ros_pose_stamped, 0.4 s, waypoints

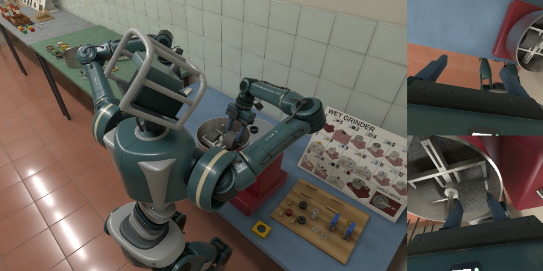R 369 -70 232, -38 7 -92, -19 -98 0, 50. L 360 249 353, -1 0 -100, -18 -98 0, 110. Base. Camera -360 -504 952, 59 48 -65, 60 -80 -4
right_pose: {position: {x: 0.3691, y: -0.0696, z: 0.2323}, orientation: {x: -0.976, y: 0.095, z: 0.197, w: 0.019}}
right_gripper: {position: 0.0496}
left_pose: {position: {x: 0.3600, y: 0.2487, z: 0.3533}, orientation: {x: -0.996, y: 0.090, z: 0.003, w: 0.001}}
left_gripper: {position: 0.1100}
base: {forward: 0.0000, left: 0.0000, turn_left: 0.000}

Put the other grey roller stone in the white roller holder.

right_pose: {position: {x: 0.3694, y: -0.0699, z: 0.2134}, orientation: {x: -0.976, y: 0.092, z: 0.195, w: 0.018}}
right_gripper: {position: 0.0397}
left_pose: {position: {x: 0.3592, y: 0.2483, z: 0.3533}, orientation: {x: -0.996, y: 0.090, z: 0.003, w: 0.001}}
base: {forward: 0.0000, left: -0.0001, turn_left: 0.000}
